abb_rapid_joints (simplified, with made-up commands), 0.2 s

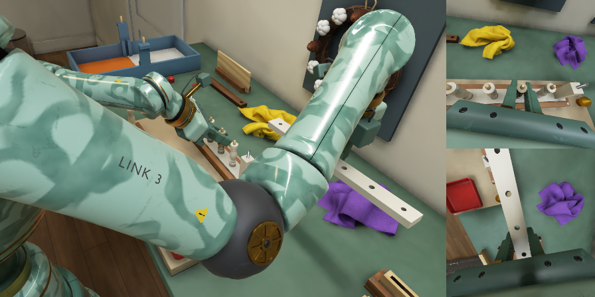R joints 38 25 -12 85 145 156 45, 491 -333 203, 0 2 -100, 98 -20 0, 27. L joints 28 1 -56 77 9 -60 56, 509 -65 94, 69 -30 -66, -40 -92 0, 16. Torso joints 499. Base. Camera 73 -492 561, 55 54 -63, 73 -68 5
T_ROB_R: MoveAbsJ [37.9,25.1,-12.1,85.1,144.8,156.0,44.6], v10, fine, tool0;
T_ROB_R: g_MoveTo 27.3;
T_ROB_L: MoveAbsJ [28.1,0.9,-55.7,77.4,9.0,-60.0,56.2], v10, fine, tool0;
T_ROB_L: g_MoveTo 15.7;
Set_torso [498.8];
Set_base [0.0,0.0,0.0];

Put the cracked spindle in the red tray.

T_ROB_R: g_MoveTo 17.1;
T_ROB_L: MoveAbsJ [29.6,1.9,-58.1,77.4,9.8,-60.2,58.7], v50, fine, tool0;
T_ROB_L: g_MoveTo 0.3;
Set_base [0.0,0.1,0.0];
